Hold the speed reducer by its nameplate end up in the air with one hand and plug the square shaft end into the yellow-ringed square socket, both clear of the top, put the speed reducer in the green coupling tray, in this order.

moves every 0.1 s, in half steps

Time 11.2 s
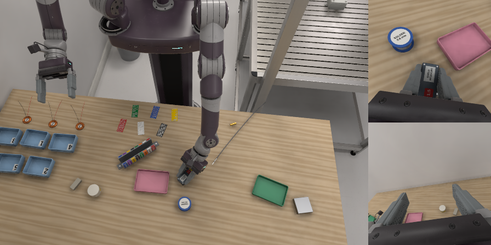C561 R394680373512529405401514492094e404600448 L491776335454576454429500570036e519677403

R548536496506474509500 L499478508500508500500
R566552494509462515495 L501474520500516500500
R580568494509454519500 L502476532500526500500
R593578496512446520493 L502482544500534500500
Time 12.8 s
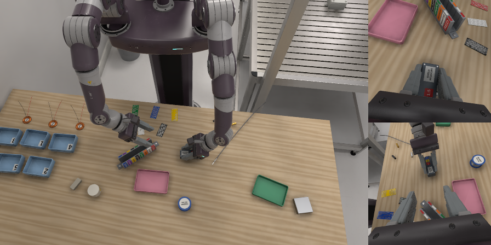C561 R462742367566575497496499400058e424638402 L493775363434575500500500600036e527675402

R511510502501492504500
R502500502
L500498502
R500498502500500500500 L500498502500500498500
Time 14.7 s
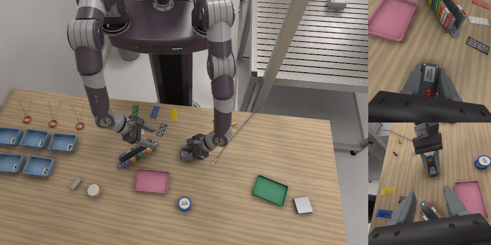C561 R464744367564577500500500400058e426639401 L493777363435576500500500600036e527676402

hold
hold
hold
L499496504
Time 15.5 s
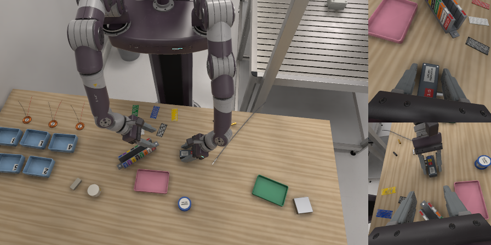C561 R464744367564577500500500400058e426639401 L493777363435576500500500600053e527676402

hold
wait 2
R508502501 L505490503
R518506501500500498500 L511482502
R532510498499500496500 L520472500502496498500
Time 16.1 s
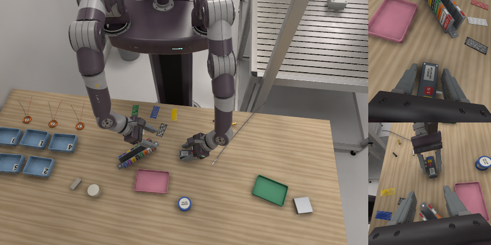C561 R466745367565576500500500400058e427640401 L494775364435576500500500600053e527674402

R544514496499500496500 L530466499505490491500
R556520496499500496500 L544468494509478482500
R564522495499500494500 L554474493514466475494
R566524494499500494500 L561484491518454466500
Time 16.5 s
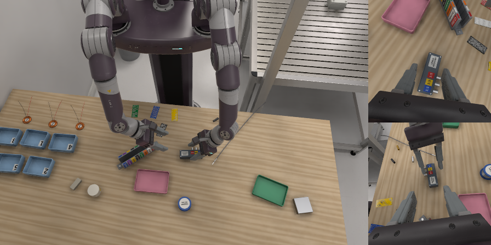C561 R478749366567574500501500400058e434647400 L503769362445583495483495598047e530663403

R564526493499500494500 L567492488521446458492
R558532494499500494500 L571496488522442453500
R548538496499500494500 L569496490522442453493
R536542498 L562502493521448458500
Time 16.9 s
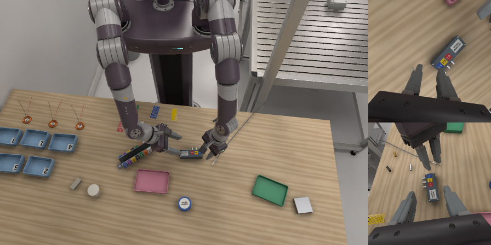C561 R491757364570571501501500400058e442657399 L518768360477597493442492581032e528653399

R524542500 L554512495518456464492
R514532502 L540520497511466472500
R505520503 L526524499507478481500
R501510504 L513524502504488489500
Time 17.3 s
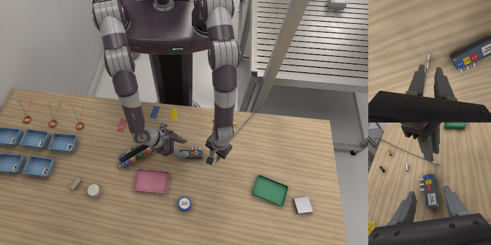C561 R495764364570571501501500400058e444665399 L527771358497600499423498563024e526655395

R498502502 L503520504
L498510502
hold
hold
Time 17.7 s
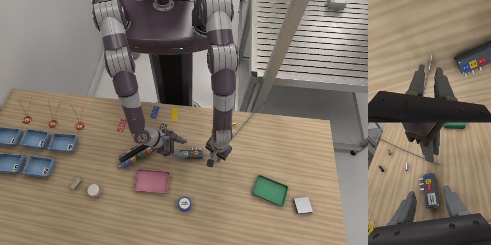C561 R495765364570571501501500400058e444665399 L528775358500600500421500561024e525658394

hold
hold
hold
R499496504
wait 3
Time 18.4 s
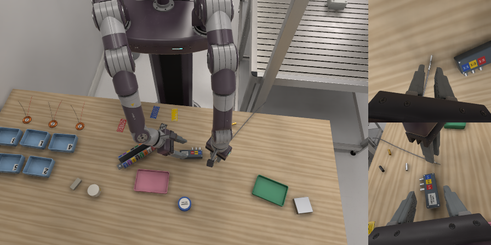C561 R495765364570571500501500400058e444665399 L528775358500600500421500561024e525658394

R498506502500500502500 L498504502
R498516502501500506496 L498512502500500500495
R498528500500500510500 L498518502
R498536500500500510500 L500518502
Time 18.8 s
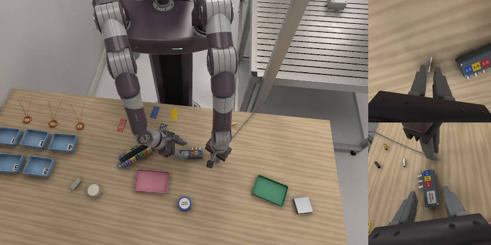C561 R495770364567575501501500400054e445667399 L528778358500600500421500561019e525661394

R498536502 L500514502
R498534502 L498508502
R498524502
R497516505
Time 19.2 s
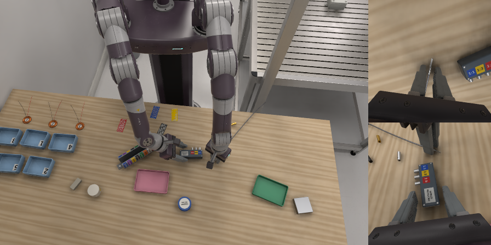C561 R495776364566575501501501400054e446674399 L528780358500600500421500561019e525663394

hold
R498500502
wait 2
R498498502500500500488
L498502502
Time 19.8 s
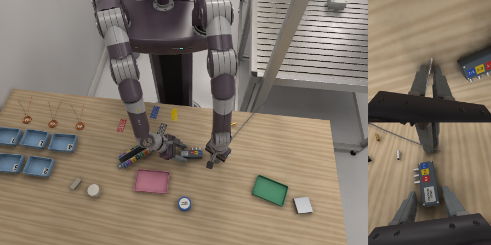C561 R495777364566575501501500400054e446675399 L528780358500600500421500561019e525663394

L498504502
L498506500
L500506500
L498498502
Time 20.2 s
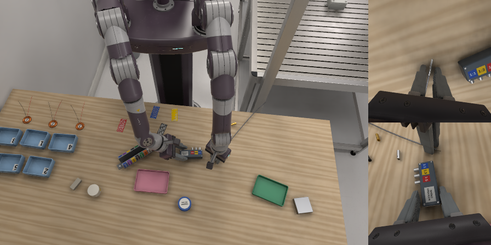C561 R495777364566576501501500400042e446675399 L528781358500600500421500561018e525664393

hold
hold
hold
hold
hold
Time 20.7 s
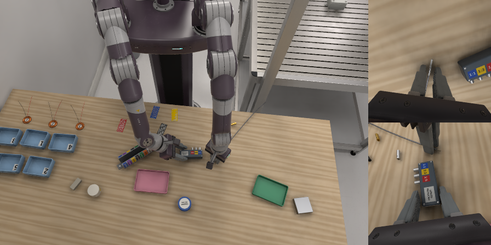C561 R495777364566576501501501400042e446675399 L528781358500600500421500561019e525664393

R498498502500500500460 L500498502500500498481
R498498502500500500460
R498498502500500500490 L498498502500500500500
R498498502500500500490
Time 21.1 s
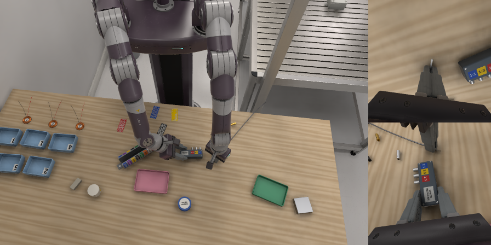C561 R495777364566576501501501400035e446675399 L528781358500600500421500561004e525664393

R498498502500500500490
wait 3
R498488500 L498492502
R498476498 L498486502
R499460494500500498500 L500474502
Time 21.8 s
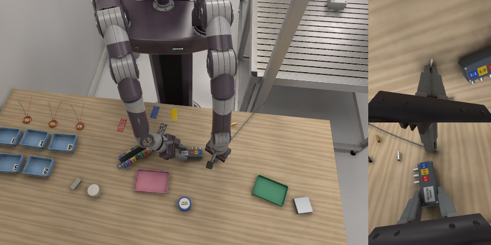C561 R495775363565576501501501400035e446673399 L528780358500600500421500561004e525663394

R501448492499500494500 L501462506500498502500
R510440488498504488500 L502448512503492506500
R519440482498506478500 L505438519506488509500
R533450482496508466500 L509432527509482515500
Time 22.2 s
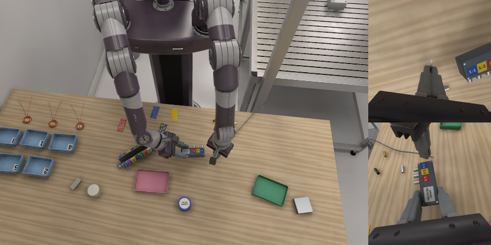C561 R497763360572570498498500400035e445666399 L529769360496600501418496557004e527653395

R543460480495512458500 L509426531509478519500
R547464478494514452500 L512422532510476521500
R549466477491516449500 L512422534512474520500
R549466479491516447500 L512424532512476520500
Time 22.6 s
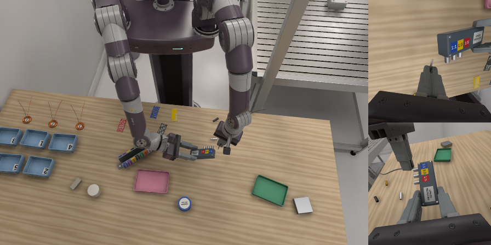C561 R506756356588546490489498401035e444675400 L532755366483598505411483543004e535639400

R547466480493516446500 L509430527511478518500
R539470481494514452500 L504444513509482515500
R532476484493512461500 L500460500506488511500
R523482490495510472500 L496476487503494506500
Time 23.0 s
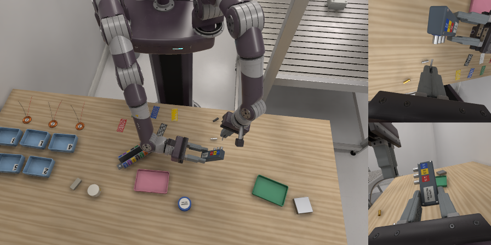C561 R517750351597511478478499402035e447691404 L533742370470595508409470527004e539631405

R511486496497506482500 L493490483502498502500
R504490499498504490500 L493496485
L494496489
R499496504500500498500
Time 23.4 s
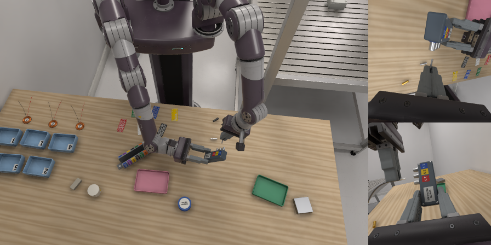C561 R519748349596499474474500404035e448695406 L532740366469595509409468525004e538632403

hold
hold
L498498502500498500500
hold
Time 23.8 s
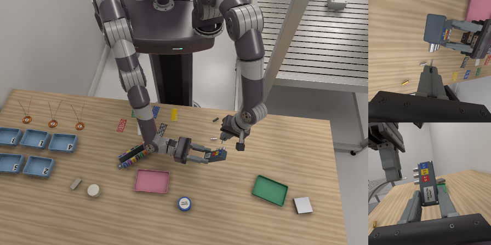C561 R520748349597499474474500403035e448695406 L532740366469595508409468525004e538632403

hold
L497496496
L497496492
L494498489
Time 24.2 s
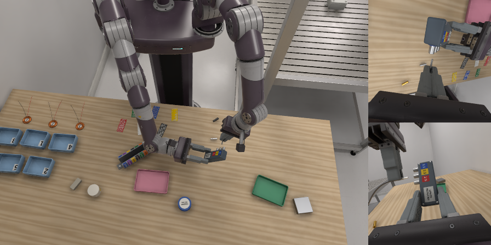C561 R520748349597499474474500403035e448695406 L532740365469595509409468524004e538632403

L494498487502500500500
L494498491
L497496496
L498496500
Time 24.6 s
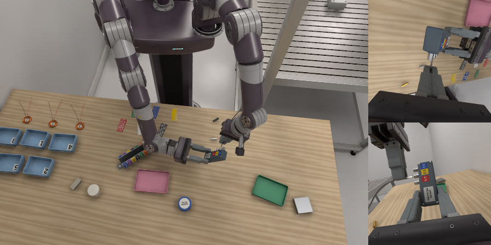C561 R520748349597499474474500403035e448695406 L532740362469595510409467524004e538634401

hold
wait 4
L496498503
hold
hold
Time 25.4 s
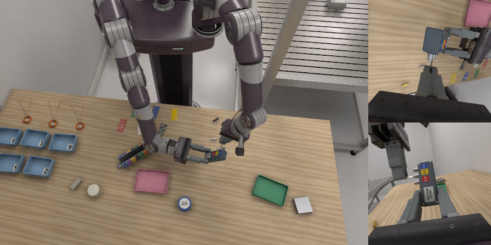C561 R520748349597499474474500403035e448695406 L531740362469595509409467524004e538634401

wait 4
L496498501
L496498499
L497498496
L497496496
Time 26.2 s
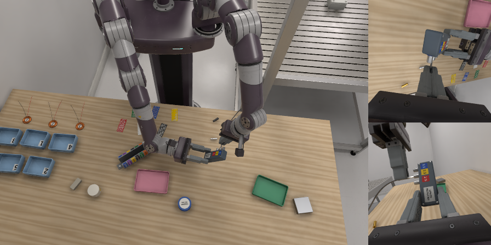C561 R519748349597499474474500403035e448695406 L531740361469594510409467524004e537634401

L495496497
L495498497
L495498497
L497498496
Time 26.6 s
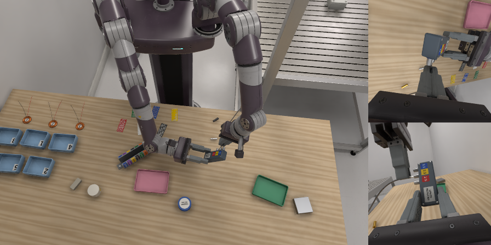C561 R519748349596499474474500404035e448695406 L531740360469595509409467524004e537635400

L497498496
L495498497
R499496504 L495498495
R499496504498498498500 L495496493
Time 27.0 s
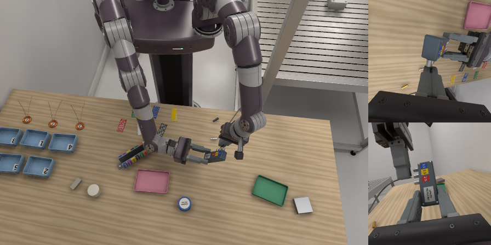C561 R519748349596499473473501404035e448695406 L531740359469594510409467524004e537636400

L495496493
L497498494
L497498496
hold
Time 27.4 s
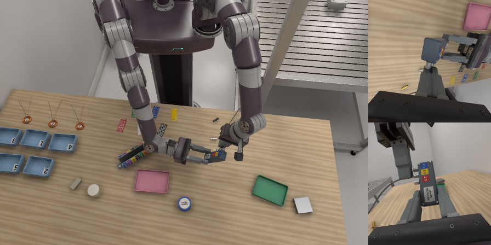C561 R519748349596499473473500404035e448696406 L530740358469594510409467524004e537636399

hold
L499496504
L499496506498500500515
hold
L499498504
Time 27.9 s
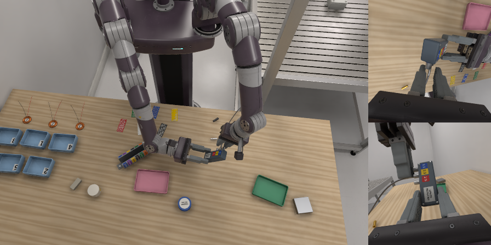C561 R520748349597499474474500403035e448696406 L530740359469594509409467524019e537636400

hold
hold
L499492504
L503488508
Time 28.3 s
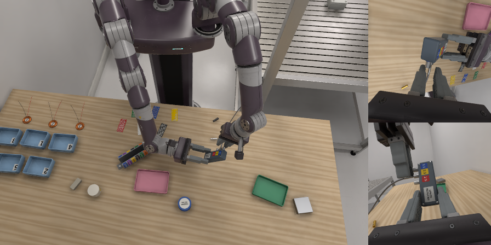C561 R519748349597499474474500403035e448696406 L531739359469594509409467524019e537635400

L509480517
L513472530
R501496504503502504500 L520466547
R505494503506506509500 L527462560500500500508
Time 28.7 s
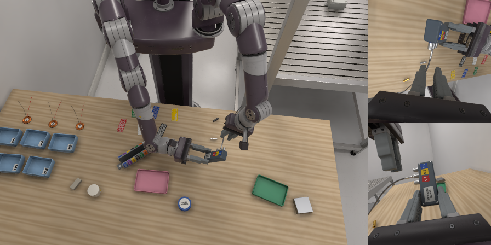C561 R520748349596501473473501404035e448695406 L535733366469595509409467524019e539629404

R511494504509508517500 L528462564
R515494503512510524500 L526468565502500500517
R519494503516514532500 L519476549
R521494502517514538500 L512484532
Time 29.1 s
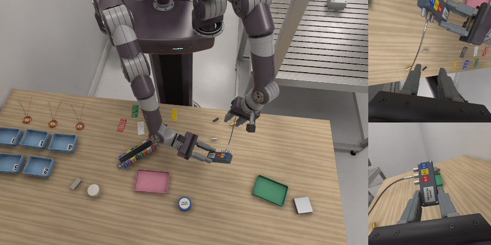C561 R523748349592521466464503407035e454679405 L540728377469595508409467524037e542620413

R519494505517514540500 L505492517
R519492507519516539500 L499496506
R517490507519516537500
R517490507517516538500
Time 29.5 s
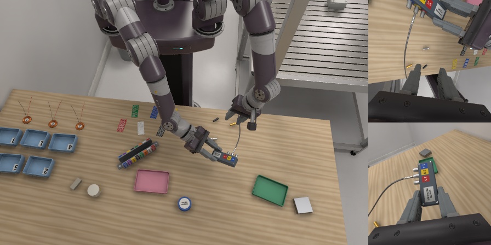C561 R528747350573556461451503413035e462661408 L541727379469594509409467524037e542619414

R516500507516514534500
R513508506513514528500
R509526505510510521500
R505542503506506513500
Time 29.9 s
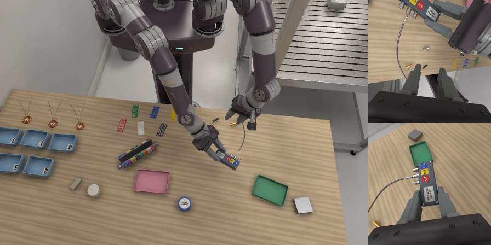C561 R531750351557572461443501418035e470657410 L541727379469595509409467524037e542619414

R500560502
R500570502500500500500
R498570502
R498562502498500498500
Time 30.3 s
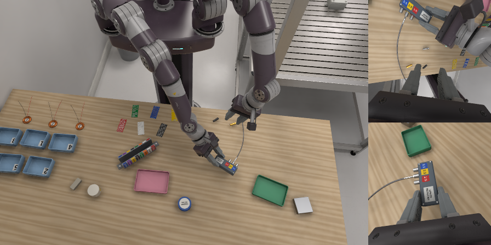C561 R531767351554575462442500419035e472671410 L541727379469595509409467524037e542619414

R498548502
R498536502
R496522503
R498512502
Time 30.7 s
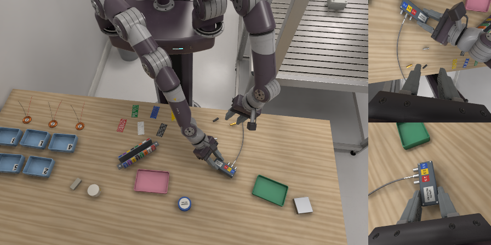C561 R531775351554574461442500419035e471680411 L541727379469595509409467524037e542619414

hold
hold
hold
R496496503
hold
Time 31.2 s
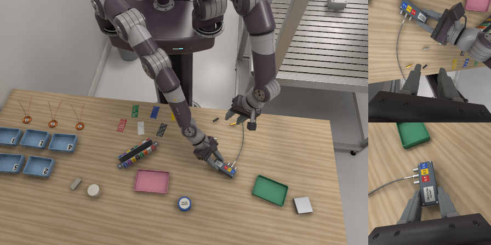C561 R531776351555574461442500419035e471682411 L541727379469594509409467524037e542619414

R498500502
R498504502
R498506502
R498504502
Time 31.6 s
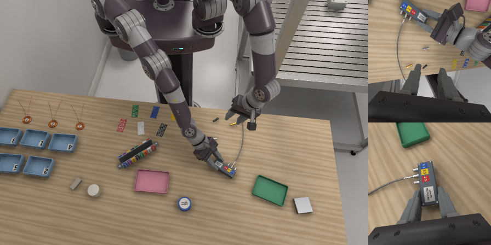C561 R531777351555574461442500418035e471683411 L541727379469594509409467524037e542619414

R497496505
R496496503
hold
hold
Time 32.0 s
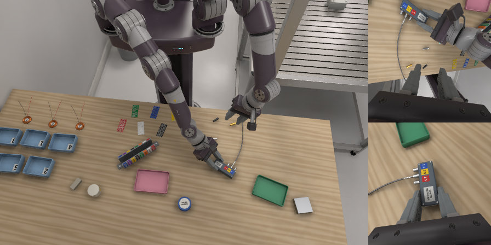C561 R531777351555574461442500418035e471683411 L541727379469594509409467524037e542619414

hold
hold
R499496504500500500519
R498498502
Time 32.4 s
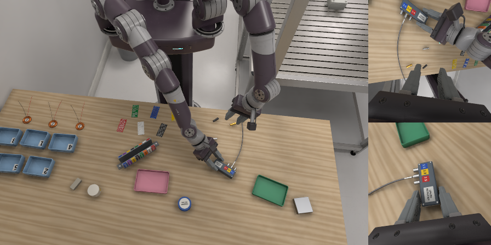C561 R531777351555574461442500418054e471683411 L541727379469594509409467524037e542619414

hold
hold
hold
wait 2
R497496505
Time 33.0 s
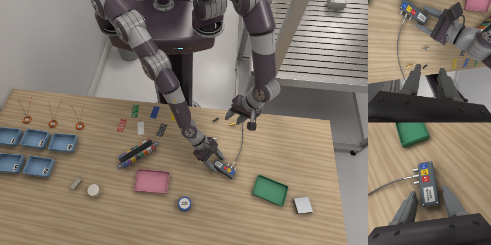C561 R531777351555574461442500419054e471683411 L541727379469594509409467524037e542619414

hold
hold
hold
R499488504
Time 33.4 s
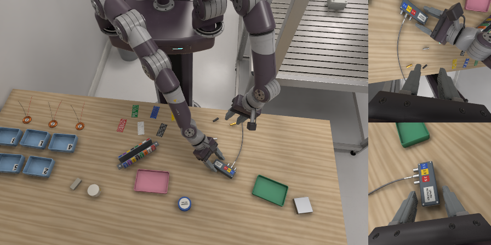C561 R531777351555574461442500418054e471683411 L541727379469594509409467524037e542619414

R497478505 L496498501
R487468508 L492502489496496499500
R472460513500500502500 L486508476491490495500
R451454523 L474516454484480493500
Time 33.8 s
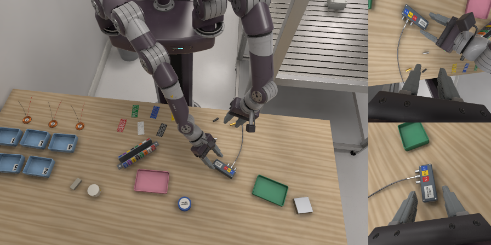C561 R529771352554575461442500419054e470675411 L539728376470595505407469522037e541619413

R431456533503500504500 L464524433478470492521
R410460540 L459532420474460488500
R395466547505498503500 L460536412469454483500
R389468550505498505500 L467538418468450481500
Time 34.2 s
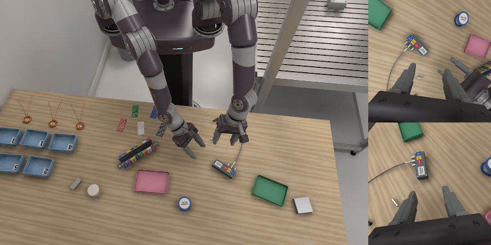C561 R507761361552576462442500418054e461659412 L530737356483596477402481496058e533624409

R389468550505500505500 L475538429470446481500
R389470550505500505500 L486536446472446481500
R389470548505498505500 L493536463474446478500
R389470550505498505500 L500534478475446476500
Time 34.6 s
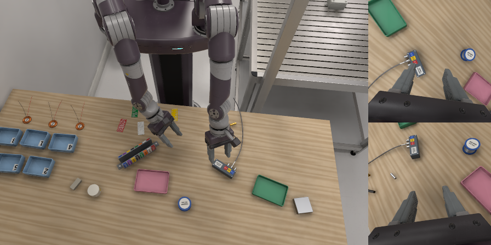C561 R482754371550579464442499418054e447645414 L528745345510590458409491459058e523632404

R391470548505500505500 L505534493477446474500
R402472544e435464524 L508534509479448473500e463532488
R417478537503500504500e443474532 L512536520481450471500e469528487
R442484528503500504500e472488515 L511540527483456473500e444570483
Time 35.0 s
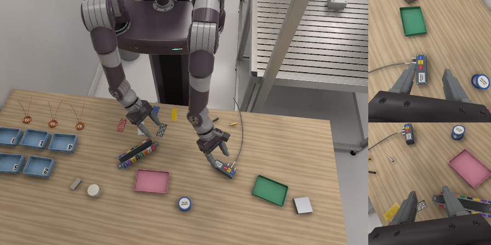C561 R462749380547581465442499419054e433637420 L530753347543579456430498429058e511643400

R463490519 L509546527486464476500
R481494509502498502500 L508548521491478483500
L507544515494488491500
L504534510
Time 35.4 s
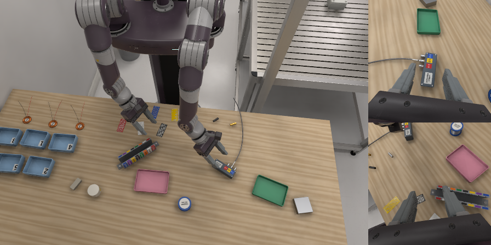C561 R459748381547582467443500418054e429634420 L532764350557571459442500419058e503657398

L501520504
L498508502
L498502502500500500500
hold
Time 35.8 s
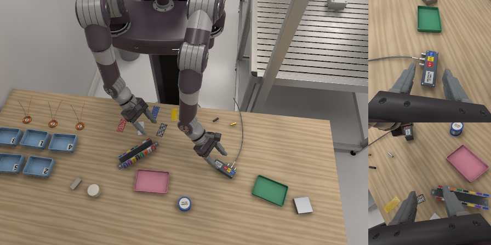C561 R459748381547582467443500418054e429634420 L531766351558571459442500419058e503661398

L500498502
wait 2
R500500502 L502498502
R502500500
hold
